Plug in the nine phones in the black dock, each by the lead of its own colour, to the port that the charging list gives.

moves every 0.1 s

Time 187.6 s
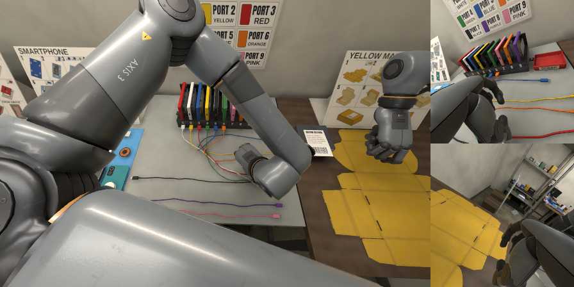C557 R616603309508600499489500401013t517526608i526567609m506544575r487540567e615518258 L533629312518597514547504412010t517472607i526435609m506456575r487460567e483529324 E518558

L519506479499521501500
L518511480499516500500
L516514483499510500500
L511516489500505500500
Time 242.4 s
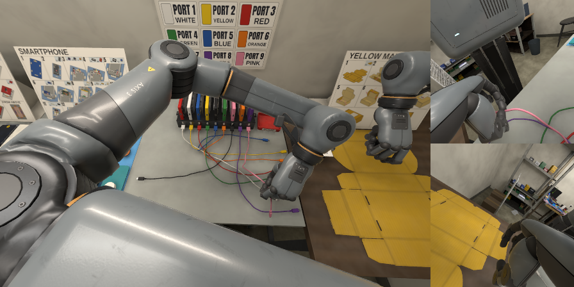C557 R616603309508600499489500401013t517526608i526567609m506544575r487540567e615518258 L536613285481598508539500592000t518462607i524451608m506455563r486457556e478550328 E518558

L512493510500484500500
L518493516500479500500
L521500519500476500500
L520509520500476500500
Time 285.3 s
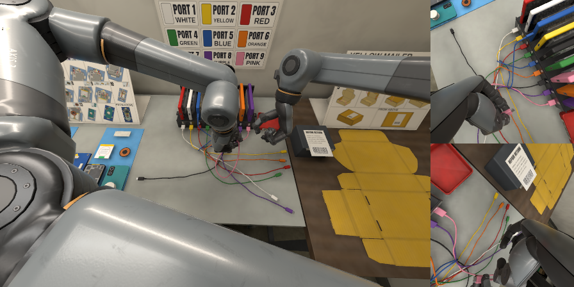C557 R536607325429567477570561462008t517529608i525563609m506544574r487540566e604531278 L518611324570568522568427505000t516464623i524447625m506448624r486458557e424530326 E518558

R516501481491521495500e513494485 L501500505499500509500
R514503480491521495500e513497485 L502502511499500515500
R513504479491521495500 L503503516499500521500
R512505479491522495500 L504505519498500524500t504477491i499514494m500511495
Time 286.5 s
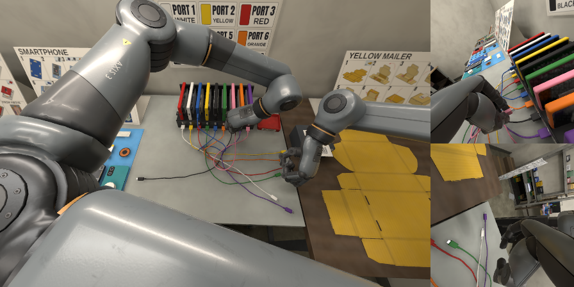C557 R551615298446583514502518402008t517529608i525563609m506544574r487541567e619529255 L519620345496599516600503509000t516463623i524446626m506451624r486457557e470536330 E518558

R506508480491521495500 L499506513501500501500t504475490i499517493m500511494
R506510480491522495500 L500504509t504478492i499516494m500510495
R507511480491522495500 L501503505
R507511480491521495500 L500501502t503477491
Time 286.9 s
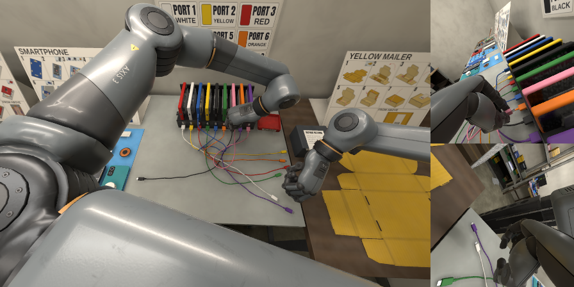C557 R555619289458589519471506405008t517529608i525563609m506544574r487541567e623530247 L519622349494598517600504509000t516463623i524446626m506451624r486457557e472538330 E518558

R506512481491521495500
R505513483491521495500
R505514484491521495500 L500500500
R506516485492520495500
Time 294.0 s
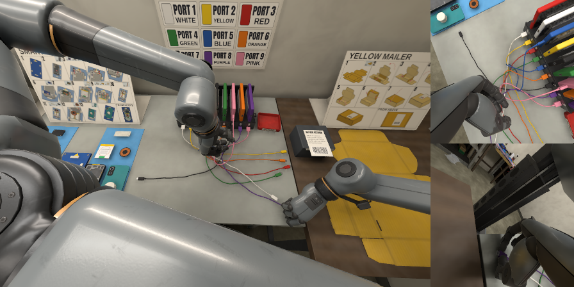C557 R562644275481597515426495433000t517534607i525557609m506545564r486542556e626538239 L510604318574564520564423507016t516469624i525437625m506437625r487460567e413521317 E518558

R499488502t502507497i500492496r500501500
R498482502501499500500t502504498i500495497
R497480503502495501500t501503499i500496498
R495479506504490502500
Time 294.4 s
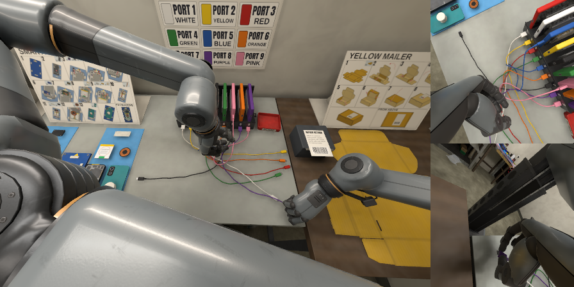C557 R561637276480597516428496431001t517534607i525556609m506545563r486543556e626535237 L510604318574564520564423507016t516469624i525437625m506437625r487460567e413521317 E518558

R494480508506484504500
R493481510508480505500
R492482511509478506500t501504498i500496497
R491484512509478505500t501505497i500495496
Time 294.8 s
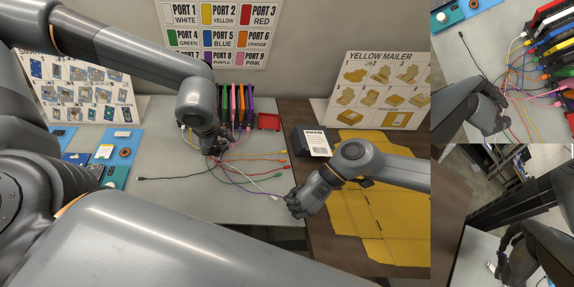C557 R558629280468593519450501414001t517533608i525556609m506545563r486543556e625533239 L510604318574564520564423507016t516469624i525437625m506437625r487460567e413521317 E518558

R490485514508478505500t501506497i500494496
R490487515508478505500t501507497i499493496
R489488516509478506500t501508497i499492495
R488489516509478506500t501505498i500495497
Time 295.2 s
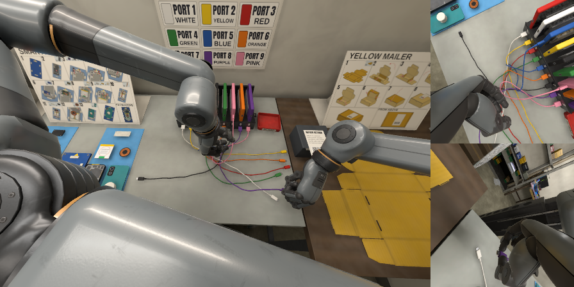C557 R554623286456588518476508403001t517533607i525556609m506545563r486543556e624533246 L510604318574564520564423507016t516469624i525437625m506437625r487460567e413521317 E518558

R488490517509478505500t501503499i500496498e492497522
R488490517509478505500 Le502495499
R488491517509478505500
R488492517509478505500r500499501
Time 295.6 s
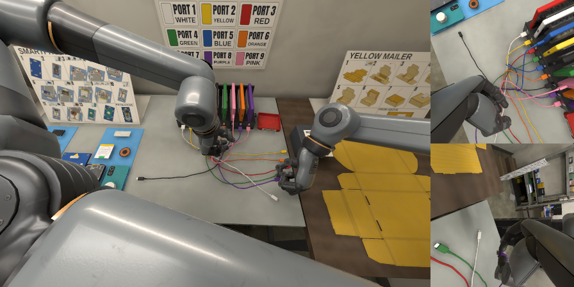C557 R548618294442581512512523403001t517533607i525556609m506545563r486543556e620532255 L510604318574564520564423507016t516469624i525437625m506437625r487460567e414519317 E518558

R487493518509478505500
R486493519509478506500
R486493519509478506500
R486494519509478505500
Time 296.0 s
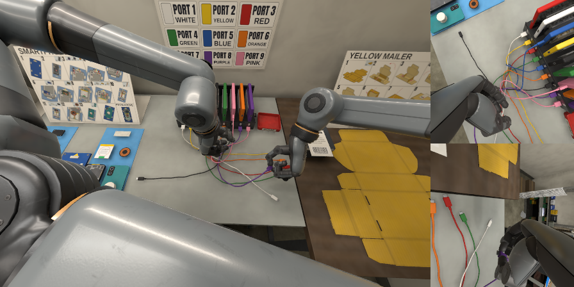C557 R541614302433574501540537416001t517533607i525556609m506545563r487542557e616533264 L510604318574564520564423507016t516469624i525437625m506437625r487460567e414519317 E518558

R486495518509478505500
R486496518509478505500e486499519
R486496519509478505500e486500518
R485496519509478505500e486501517
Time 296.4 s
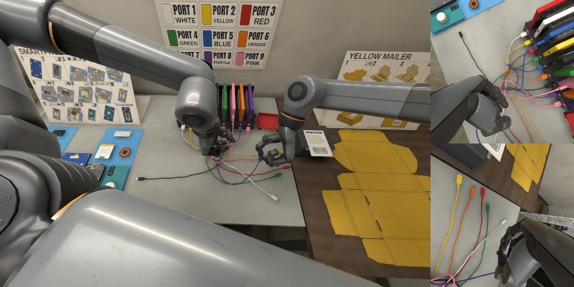C557 R536613308429570489559550436001t517533607i525556609m506545563r487542557e610534273 L510604318574564520564423507016t516469624i525437625m506437625r487460567e414520317 E518558

R484498519510478506500e486502516
R484498519510479506500e484500516 L501500501500500501500
R484499518509480505500m500499501e485503515 L502500501
R483500518507482504500t500503499e483505516 L503500501500500502500
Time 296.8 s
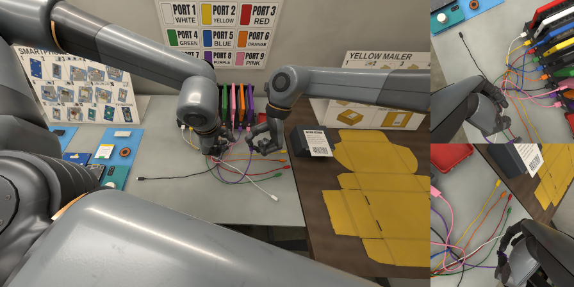C557 R529612316430566474571562466001t517533607i525556609m506545563r487542557e603534280 L510605319574565520565424507016t516469624i525437625m506437625r487460567e415519317 E518558

R483501517505488503500 L503501502500500502500
R484501515503493502500 L503501502500501502500
R486502512502497501500r500501499 L503500502500501502500
R489502509 L502500501499500502500
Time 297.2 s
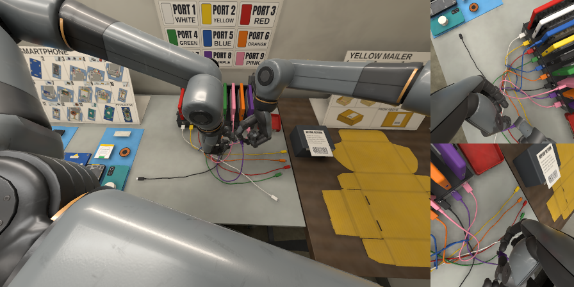C557 R522612323432565466572567482001t517533607i525556609m506544564r487542557e597536285 L511605319572567520567426506016t516469624i525437625m506437625r487460567e417519319 E518558

R493502506
R496501503 L501500500
R498500502
hold
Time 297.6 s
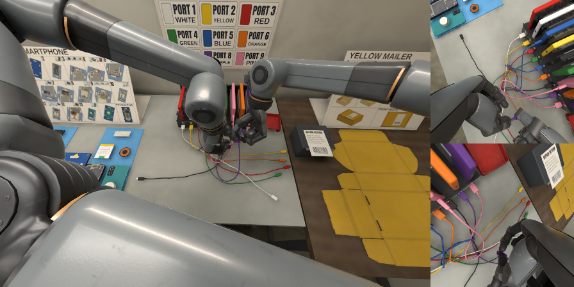C557 R519613326432565467572567482001t517533607i525556609m506544564r486543556e594537287 L512605320571568519568427507016t516469624i525437625m506437625r487460567e418519319 E518558

L500500500
R500500499
hold
L502502501501500501500
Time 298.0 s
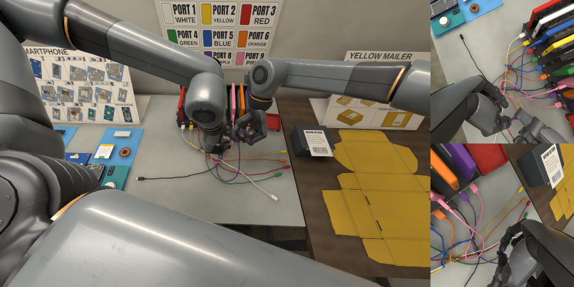C557 R519613325432565467572567482001t517533607i525556609m506544564r486543556e594537287 L512605320571568519568427507016t516469624i525437625m506437625r487460567e418519319 E518558

R500500500 L505504503502500501500
L509508505502500501500
L511511507502501501500
L511511508
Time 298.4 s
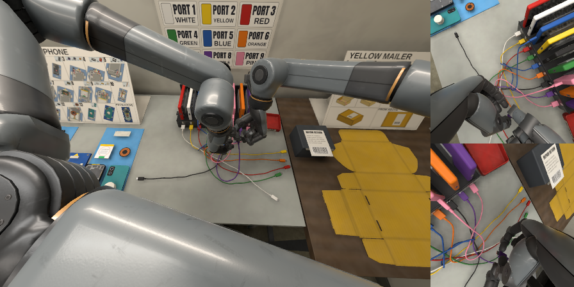C557 R519613326432565467572567482001t517533607i525556609m506544564r486543556e594537287 L516609322570568521569428504016t516469624i525437625m506437625r487460567e424520323 E518558

L510509507
L507506504
L504503503t501500500
L502501501
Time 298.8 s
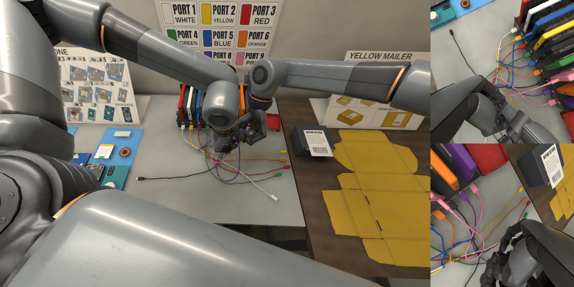C557 R519613326432565467572567482001t517533607i525556609m506544564r486543556e594537287 L519611324570568521569428504016t516469624i525437625m506437625r487460567e428522325 E518558

hold
L500500500
L500500500500500501500t500497500i500505499m500503500
Lt500495500i499507499m500505500
Lm500505500
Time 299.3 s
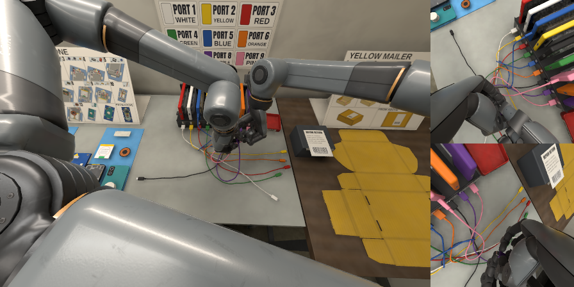C557 R519613326432565467572567482001t517533607i525556609m506544564r486543556e594537287 L519611324569569521570428504010t517467624i525441624m506440625r487460567e428522325 E518558

Lt500501500i500504500m500505500
Li500499500m500505500
Li500499500m500505500
Lt500497500i500501500m500501500
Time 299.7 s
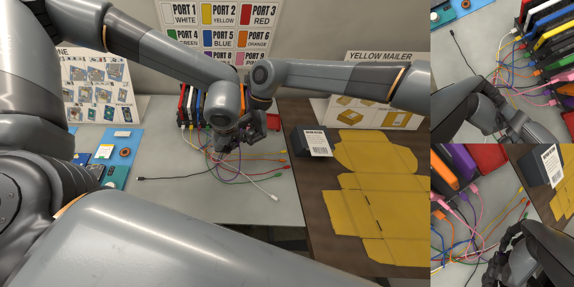C557 R519613326432565467572567482001t517533607i525556609m506544564r486543556e594537287 L519611324569569521570428504008t516468624i524442625m506445625r487460567e428522325 E518558

Lt501493498i500504499m500501498r500500499
Lt501488496i499506498m500503497r500500497
Lt502484495i499508497m500507496
Lt501491497i500505498m500504498r500500497
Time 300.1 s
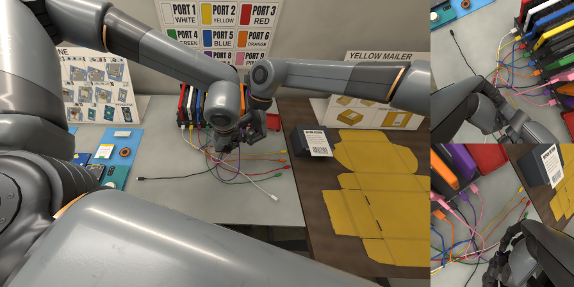C557 R519613326432565467572567482001t517533608i525556608m506544564r486543556e594537287 L519611324569569521570428504002t516464623i524444624m506446623r487460564e428522325 E518558

Lm500503499r500500497
Lr500500497
Lr500500497
hold
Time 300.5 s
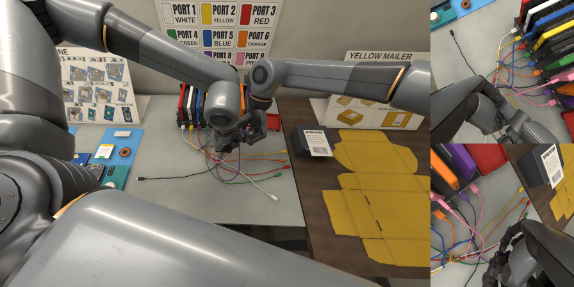C557 R519613326432565467572567482001t517533608i525556608m506544564r486543556e594537287 L519611324569569521570428504002t516464623i524444624m506446624r487460561e428522325 E518558

Rt501503499i500497498 Lr500499497
Rt500501500i500499500
Rt500499500i500501500
Rt500499500i500502500 Lr500499498
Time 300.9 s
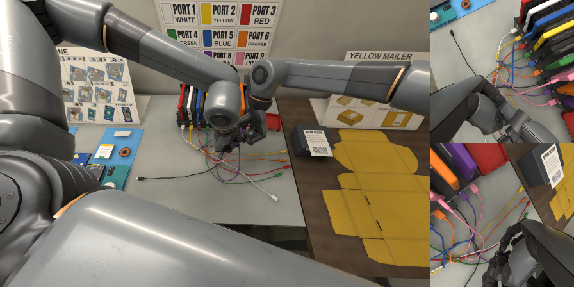C557 R519613326432565467572567482002t517532608i525556609m506544564r486543556e594537287 L519611324569569521570428504002t516464622i524444624m506446624r487459558e428522325 E518558

Rt500498500i500503500
Rt500498499i500503500
Rt500495500i501504500
hold
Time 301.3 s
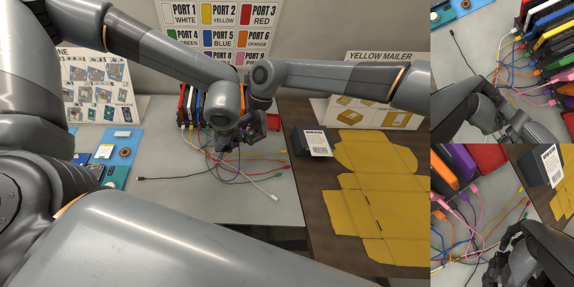C557 R519613326432565467572567482005t517530608i525559609m506544564r486543556e594537287 L519611324569569521570428504002t516464622i524444624m506446624r487458556e428522325 E518558

Rt500496500
Rt500500499i500502500m500500503r500499502
Rt500503499m500500506r500499505
Rt500503500m500499507r500499505
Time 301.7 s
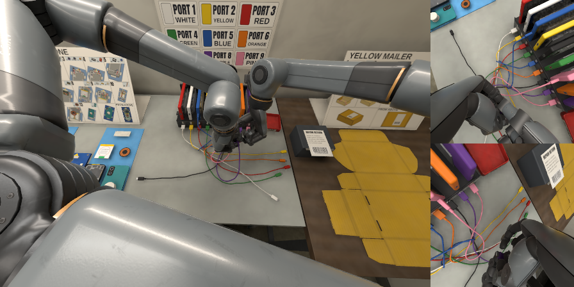C557 R519613326432565467572567482010t517527607i525563608m506544567r487542559e594537287 L519611324569569521570428504002t516463622i524444624m506446624r487458556e428522325 E518558

Rm500500506r500499505
Rr500499504
Rm500500502r500499503
Rr500499502
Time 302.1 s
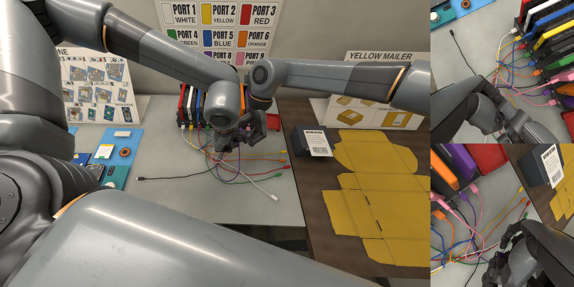C557 R519613326432565467572567482008t517529608i525563609m506544573r487541565e594537287 L519611324569569521570428504002t516463622i524444624m506446624r487458556e428522325 E518558

hold
Lt502489497i499506498m500505498r500499500
R503497502 Lt503482494i499510497m500508496
R508494504 Lt503481493i499511496m500509495
R517491506 Lt503480492
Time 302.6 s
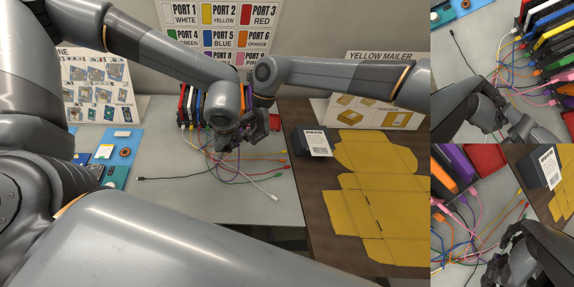C557 R522611327432565467572567482008t517529608i525563608m506544574r487540565e595537286 L519611324569569521570428504000t517462623i524445624m506446623r486457556e428522325 E518558

R526489506500501499500 Lm500509495
R533488502499504497500 Li499511496m500509496
R536490497498508495500m500500501r500500501
R537492491497514491500
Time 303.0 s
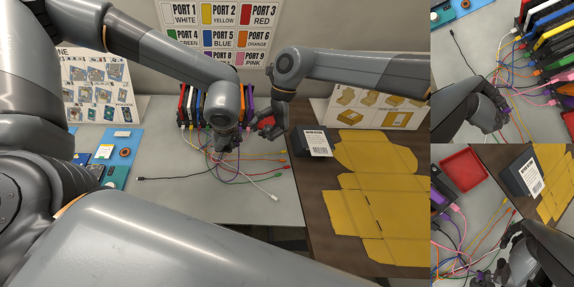C557 R536607327433569472574562474008t517529608i525563609m506543574r487540566e601533281 L519611324569569521570428504000t517462622i524445625m506447624r486457556e428522325 E518558

R537493488497519489500r500500501e516484481
R536495484496520488500
R535495483496520487500 L500500500
R534496482496520487500 L503500502500499504500
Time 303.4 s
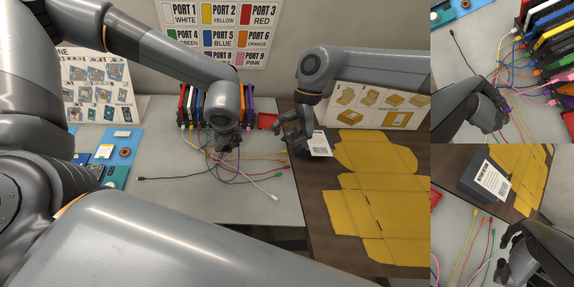C557 R552604321441580488572546449008t517529608i525563609m506544575r487540566e609527272 L519611324569569521570429505000t517462622i524445625m506447624r486457556e428522325 E518558

R534496481495520487500 L506500505500499508500
R534497480495520487500 L512501509499500515500
R533497480496520487500 L517502513498500520500
R533497480496520488500e509490480 L521503516499500523500t503478492i499513495m500510495
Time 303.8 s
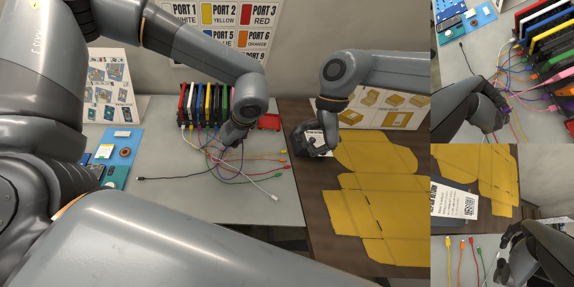C557 R567603312455589499560530426008t517529608i525563609m506544575r487540566e614523263 L524612329550584520585448506000t517462622i524445625m506447624r486457556e443522329 E518558

R533498479495521488500 L521505517499500523500t503480492i499512495
R532497479495521487500 L520506518499499523500t503478491i499513495
R531497479496520487500 L519507519499499523500t503479492
R531497480496520487500 L519508519499500522500t503478491m500511495
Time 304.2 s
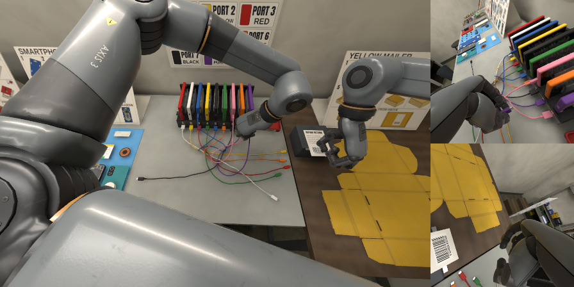C557 R582603303473596505538515409008t517529608i525563609m506544575r487540566e618521254 L531616337517597518598481507000t517462623i524445625m506447624r486457556e468526329 E518558

R531498480495520487500 L518509520499500521500t504475489i499515494m500512494
R532498480495520487500 L515509520500499516500t504472487i499517493m500514493
R532498480496520487500 L512509520500499511500t504470486i499518492m500514492
R531497480496520488500e504497482 L507508518501500506500m500514492
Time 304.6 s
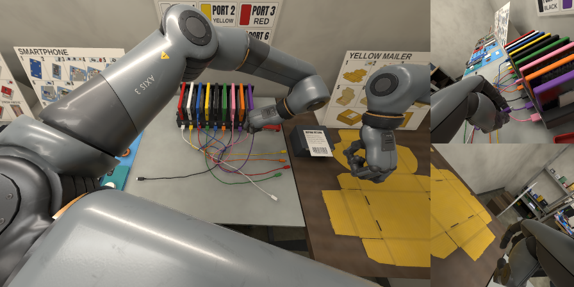C557 R596602295494600504511504401008t517529608i525563609m506544575r487540566e620521245 L536620345495599516600504508000t516462623i524445625m506448624r486457556e487536323 E518558

R530498481496520488500e503497484 L503506515m500514492
R531498481497516489500 L501504511t504473488i499517493m500513493
R530498482497512492500 L501502507t503479492i499513495m500510495
R526498484498507496500 L501501503
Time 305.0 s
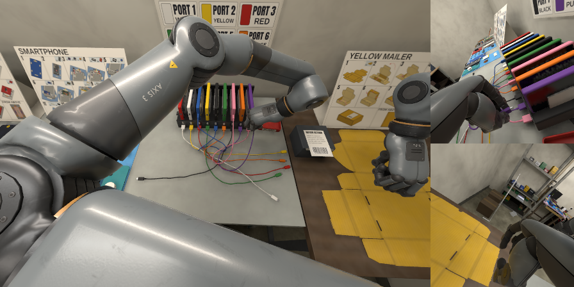C557 R610601287508600499489500401008t517529608i525563609m506544575r487540566e622520237 L537622349494598517600504508000t516462623i524445625m506447624r486457556e490539322 E518558

R522499487 Li499514495
R515499491 L499500500t503478491
R508499495
R503500498
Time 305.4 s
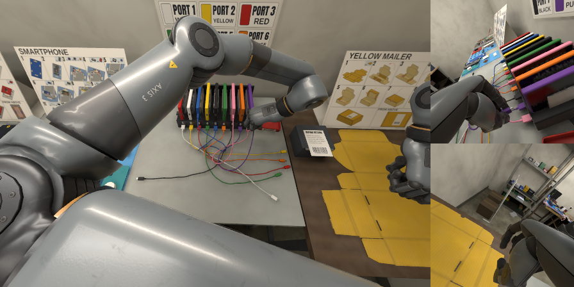C557 R616601283508600499488500401008t517529608i525563609m506544575r487540566e623521232 L537622349495598517600504508000t516462623i524445625m506447624r486457556e490539322 E518558

hold
hold
L500500500
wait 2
L500500505499502501500
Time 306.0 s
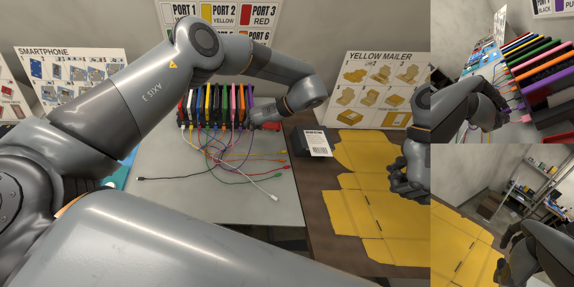C557 R616601283508600499488500401008t517529608i525563609m506544575r487540566e623521232 L537622349495598517600504508000t516462623i524445625m506447624r486457556e490539322 E518558

L500500510498503502500
L500500511498503502500
L499500510498503502500
L500500508
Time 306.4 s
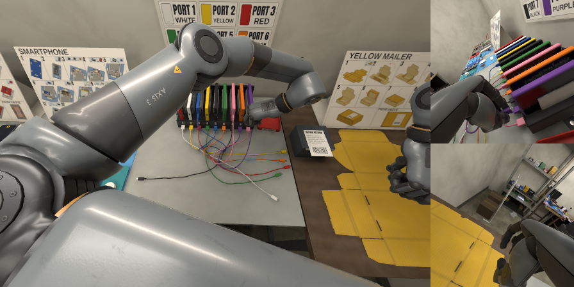C557 R616601283508600499488500401008t517529608i525563609m506544575r487540566e623521232 L537622354492599514600508503000t516462623i524445625m506447624r486457556e492541321 E518558

L500500506
L500500505
L500500504
L500500504
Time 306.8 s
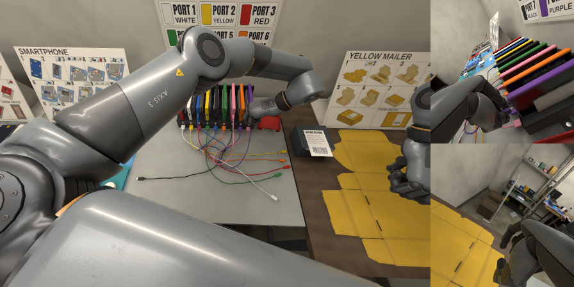C557 R616601283508600499488500401008t517529608i525563609m506544575r487540566e623521232 L537622356492599514600508503000t516462623i524445625m506447624r486457556e493542320 E518558

L500499504
L500499504
L500500505t504474489i499516493m500513493
L500500506t504472487i499517492m500514492
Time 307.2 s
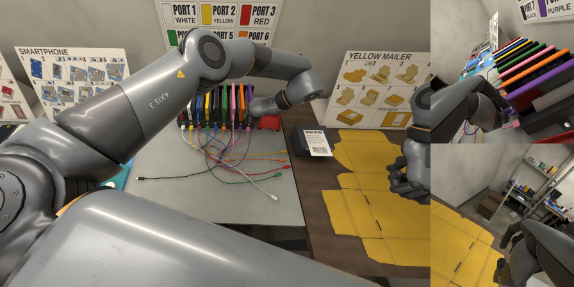C557 R616601283508600499488500401008t517529608i525563609m506544575r487540566e623521232 L537622357492599513600508503000t516462623i524445625m506447624r486457556e493543321 E518558

L500500508t505469485i498519491m500516491
L500499509
L500499511
L500499512
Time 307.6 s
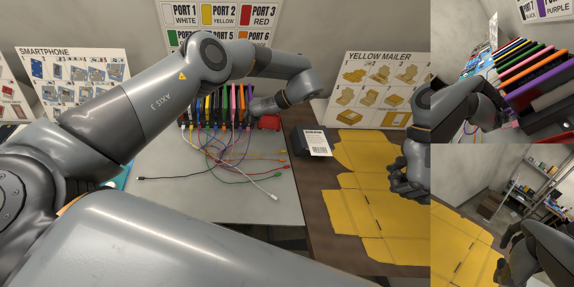C557 R616601283508600499488500401008t517529608i525563609m506544575r487540566e623521232 L537622358492599513600508503000t515462623i524445625m506447624r486457556e494544321 E518558

L500499512
hold
hold
L500499505501500500500t505470486m500515492
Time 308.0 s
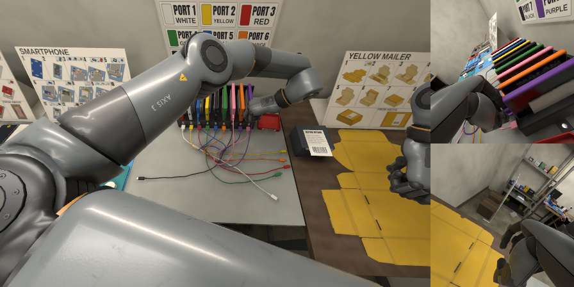C557 R616601283508600499488500401008t517529608i525563609m506544575r487540566e623521232 L537622359492599513600508503000t515462623i524445625m506447624r486457556e494544320 E518558

L500500501500500500500t504478490i499513494m500510494r500501502
Lt502493497i500502498m500499498r500501505
Lt501505500i501494499m500492500r500503507
Lt501507501i501493500m500492501r500502507
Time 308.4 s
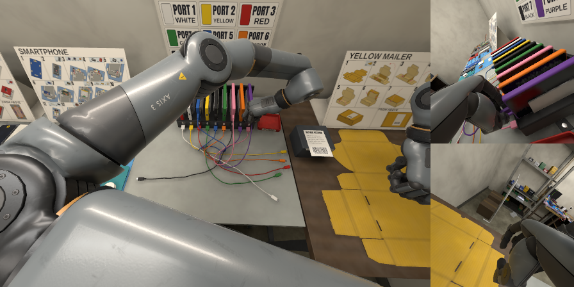C557 R616601283508600499488500401008t517529608i525563609m506544575r487540566e623521232 L537622358492599513600508503006t516464623i525441624m506442624r487460562e494544320 E518558

Lt501507501m500493501r500501505
Lm500497500r500500503
Lt500501500i500500499
L500500499i500501500m500501500
Lt500499500
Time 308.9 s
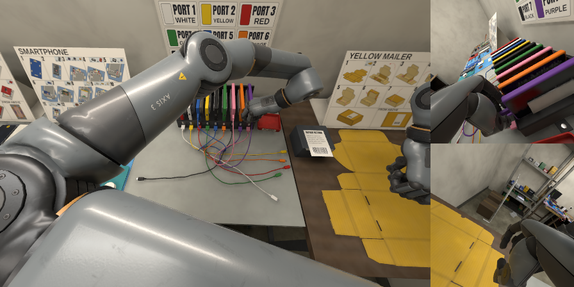C557 R616601283508600499488500401008t517529608i525563609m506544575r487540566e623521232 L537622358492599513600508503015t517469623i525438624m506438624r487460566e494544320 E518558

L500500499
L500500499
L500500499
hold
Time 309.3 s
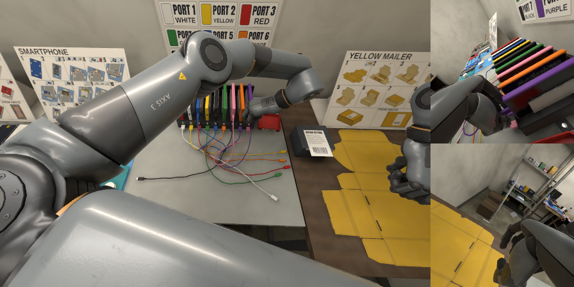C557 R616601283508600499488500401008t517529608i525563609m506544575r487540566e623521232 L537622358492599513600508503013t517468623i525438625m506438625r487460566e494544320 E518558

hold
L500496499t500501500i500499500m500499500
L499491496
L497483490
L495478485500500499500
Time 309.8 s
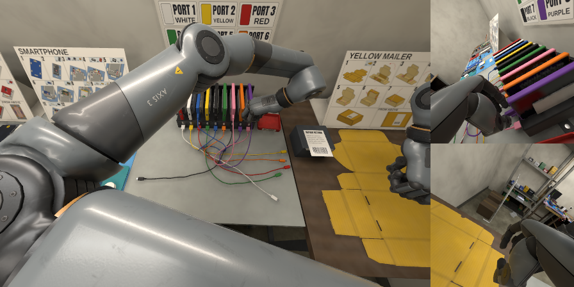C557 R616601283508600499488500401008t517529608i525563609m506544575r487540566e623521232 L537618356492599513600508503015t517469624i525438625m506438625r487460566e492540321 E518558

L491477479500500495500
L486480475500499490500
L481483473500499485500
L478487471500498481500
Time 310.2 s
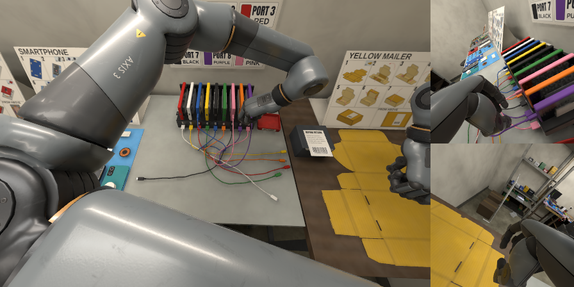C557 R616601283508600499488500401008t517529608i525563609m506544575r487540566e623521232 L533611347503599514600497503015t517469624i525438625m506437625r487460566e476527326 E518558

L476490470500498478500e440476508
L475492471500498478500
L475494471500498479500
L474496471500499479500
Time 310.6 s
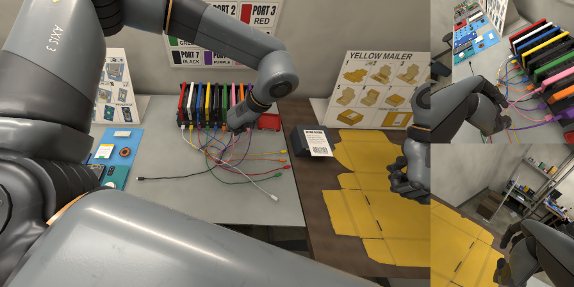C557 R616600283508600499488500401008t517529608i525563609m506544575r487540566e623521232 L523605333537591517592462505015t517469624i525437625m506437625r487460566e450519328 E518558

L474499472500499478500
L475499474500498478500
L478500477500498479500
L482501481500499481500
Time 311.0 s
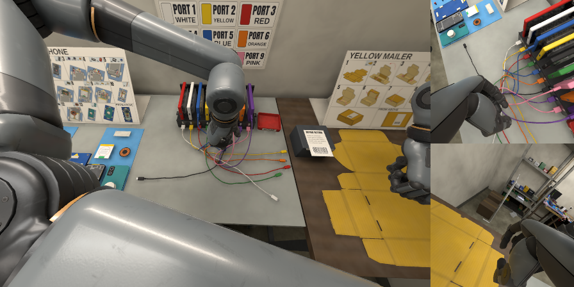C557 R616600283508600499488500401008t517529608i525563609m506544575r487540566e623521232 L513604322564574519575434506015t517469624i525437625m506437625r487460566e424519322 E518558

L488501487500499486500
L493501493500499492500
L497501497500500496500
hold
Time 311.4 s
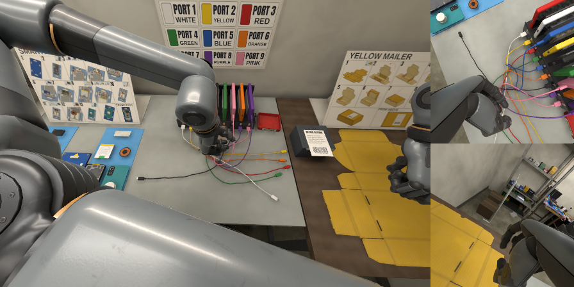C557 R616600283508600499488500401008t517529608i525563609m506544575r487540566e623521232 L510604319575563520564423507015t517469624i525437625m506437625r487460566e413521317 E518558

hold
hold
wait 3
L500500501
hold
